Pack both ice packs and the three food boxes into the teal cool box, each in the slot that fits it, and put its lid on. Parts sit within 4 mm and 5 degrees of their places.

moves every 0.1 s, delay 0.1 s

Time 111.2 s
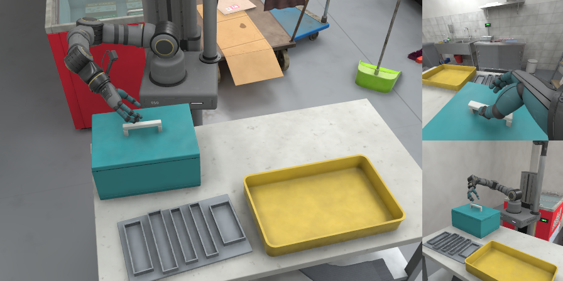C545 R449706489573567511514500401045t513511604i518568605m503568605e400700584

R484454511
R488465509
R492475506
R495486503
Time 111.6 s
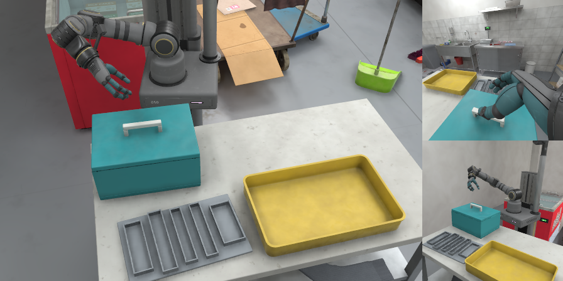C545 R444691493573567511515500401045t513511604i518568605m503568605e401696584

hold
hold
hold
hold
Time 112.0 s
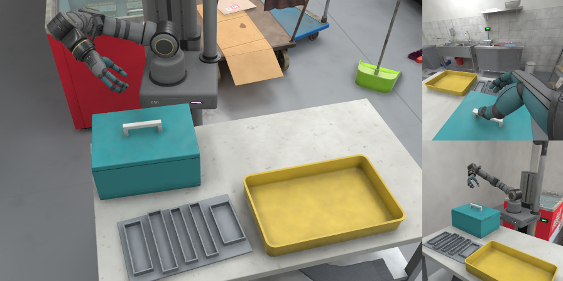C545 R443687494573567511515500401045t513511604i518568605m503568605e401694584

hold
hold
hold
hold
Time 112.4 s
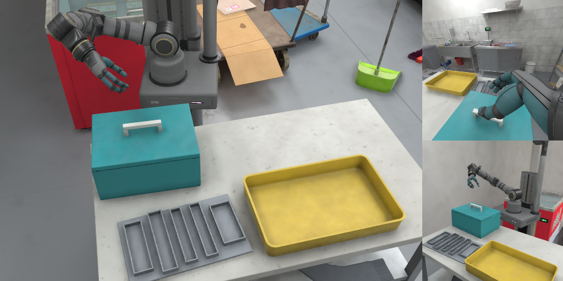C545 R443688494573567511515500401045t513511604i518568605m503568605e401694584

hold
hold
hold
hold
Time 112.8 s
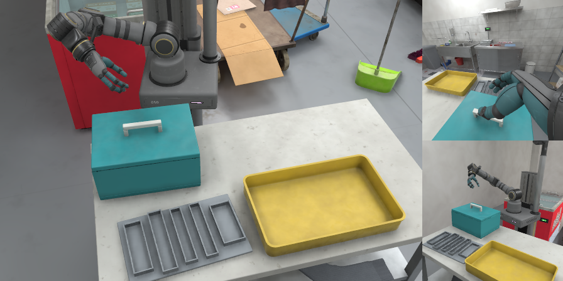C545 R443688494573567511515500401045t513511604i518568605m503568605e401694584

done
